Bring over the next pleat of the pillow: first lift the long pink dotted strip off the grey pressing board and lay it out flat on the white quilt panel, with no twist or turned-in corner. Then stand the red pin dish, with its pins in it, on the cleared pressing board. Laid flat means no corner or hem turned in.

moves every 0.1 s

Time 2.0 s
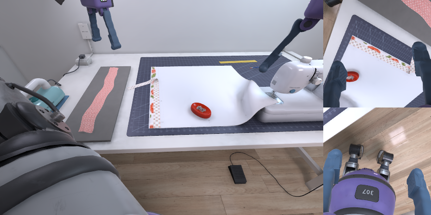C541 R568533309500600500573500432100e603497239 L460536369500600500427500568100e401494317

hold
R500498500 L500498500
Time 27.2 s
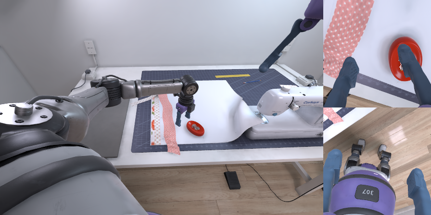C541 R568533309500600500573500432100e603498239 L529634376500600501571499571060e456571353

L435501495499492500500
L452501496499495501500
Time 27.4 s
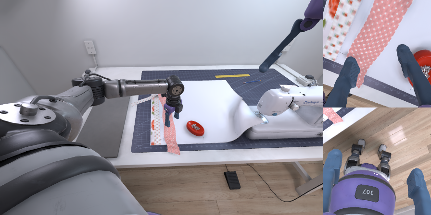C541 R568533309500600500573500432100e603498239 L515634375500600501567499575060e442569352

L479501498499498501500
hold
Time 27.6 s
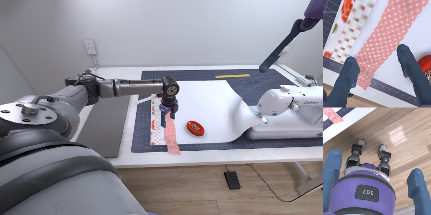C541 R568533309500600500573500432100e603498239 L513634375500600500566499575060e437568351

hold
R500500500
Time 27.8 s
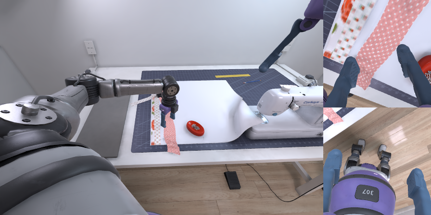C541 R568533309500600500573500432100e603498239 L513634375500600500566500575060e437568351

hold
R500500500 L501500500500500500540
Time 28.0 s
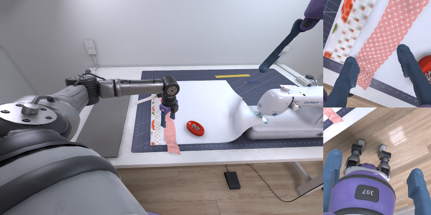C541 R568533309500600500573500432100e603498239 L513634375500600500566500575060e437568351

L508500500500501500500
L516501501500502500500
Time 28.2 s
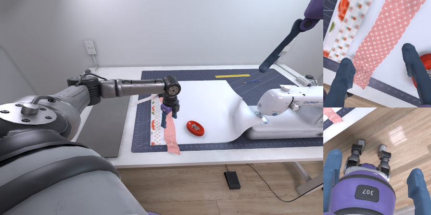C541 R568533309500600500573500432100e603498239 L515634375500600500567500574087e439568352

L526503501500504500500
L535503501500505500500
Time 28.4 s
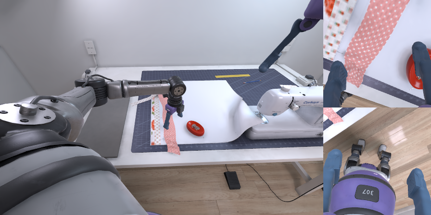C541 R568533309500600500573500432100e603498239 L522635375500600500569500572100e444570352

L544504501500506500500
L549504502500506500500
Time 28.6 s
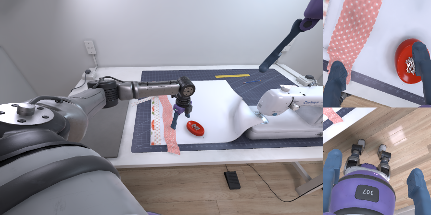C541 R568533309500600500573500432100e603498239 L532636375500600499573501569100e453572352

L546503502501506500500
L540503502501505500500
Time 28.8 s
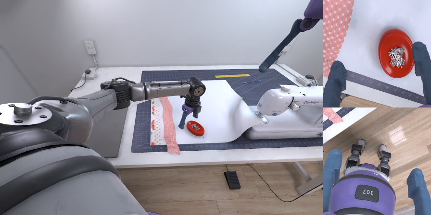C541 R568533309500600500573500432100e603498239 L540637376499600500575501566100e464573352

L529503501500504499500
L520501501500503499500
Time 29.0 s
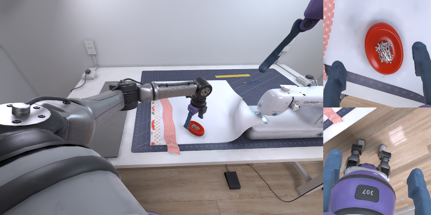C541 R568533309500600500573500432100e603498239 L548637376500600499577501563100e471573351

L510501501
L503500500
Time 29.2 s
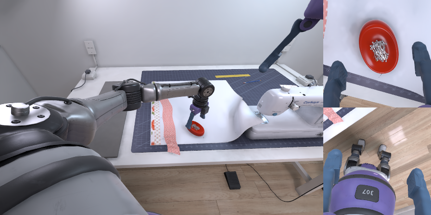C541 R568533309500600500573500432100e603498239 L549638376500600500578500563100e474573350

hold
hold
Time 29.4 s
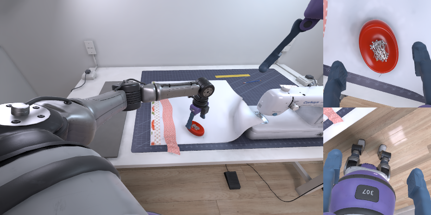C541 R568533309500600500573500432100e603498239 L549637376500600500578500563100e474573350

L500507500
L500515501501499500500
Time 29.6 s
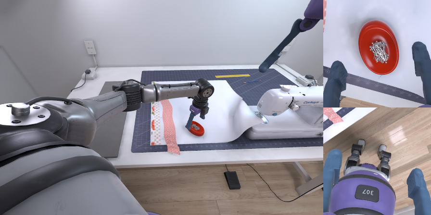C541 R568533309500600500573500432100e603498239 L549640376500600500578500563100e474574350

L500522500
L499524500
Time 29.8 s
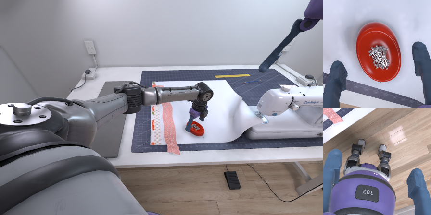C541 R568533309500600500573500432100e603498239 L549645376500600500577500563100e475575349

L499521500
L500515500
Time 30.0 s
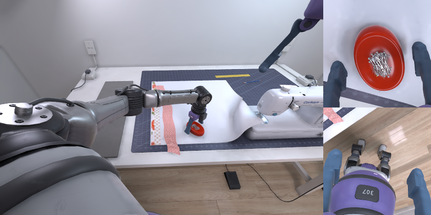C541 R568533309500600500573500432100e603498239 L549648376500600500577500564100e476577348

L500508500
hold
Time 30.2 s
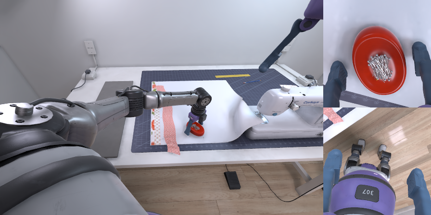C541 R568533309500600500573500432100e603498239 L549650376500600500577500563100e476578347

hold
L500500500500500500460
L500500500500500500460
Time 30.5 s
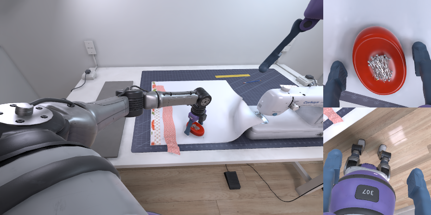C541 R568533309500600500573500432100e603498239 L549650376500600501577500563099e476578347

L500500500500500500460
L500500500500500500475
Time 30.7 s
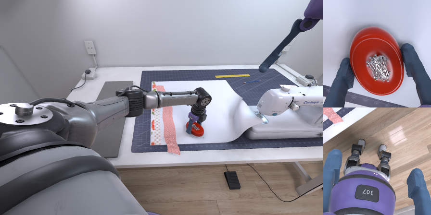C541 R568533309500600500573500432100e603498239 L549650376500600501577500563071e476578347

hold
hold
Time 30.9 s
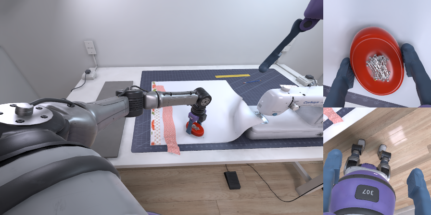C541 R568533309500600500573500432100e603498239 L549650376500600501577500563071e476578347

hold
hold
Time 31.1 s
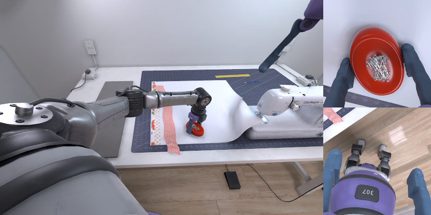C541 R568533309500600500573500432100e603498239 L549650376500600501577500563071e476578347

L500492500
L500483500
